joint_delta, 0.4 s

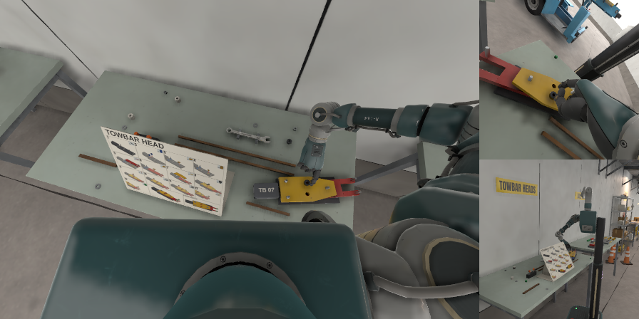R joints 78 56 -119 99 -73 79 43, 326 -261 95, -3 1 -100, -99 12 4, 0, tips 33 78 95, 29 110 122, 5 40 64, -10 38 59, -22 37 55. Torso joints 886. Base. Head 1 69. Camera 108 -4 731, 36 1 -93, 2 -100 0

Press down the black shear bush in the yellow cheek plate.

R489480503471493487490500t500500500i500500500m500501500r500500500l501500501 B500500500 E499500
